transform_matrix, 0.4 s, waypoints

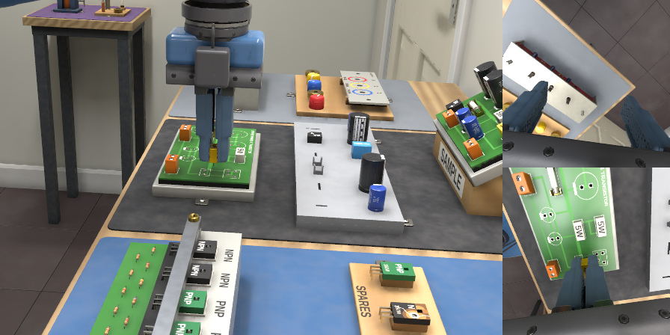R 397 -277 49, 1 0 -100, 87 -50 1, 8. L 561 119 130, 0 0 -100, 0 100 0, 94. Base. Camera 120 -878 298, 44 82 -38, 89 -46 4
right matrix: 0.502 0.865 0.005 0.397 0.865 -0.502 -0.002 -0.277 0.001 0.005 -1.000 0.049; gripper: 0.008
left matrix: -1.000 0.000 0.000 0.561 0.000 1.000 0.000 0.119 0.000 0.000 -1.000 0.130; gripper: 0.094
base: 0.000 0.000 0.000

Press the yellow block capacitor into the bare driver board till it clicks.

right matrix: 0.502 0.865 -0.001 0.388 0.865 -0.502 0.001 -0.274 0.000 -0.001 -1.000 0.045; gripper: 0.000
left matrix: -1.000 0.000 0.000 0.562 0.000 1.000 0.000 0.119 0.000 0.000 -1.000 0.129
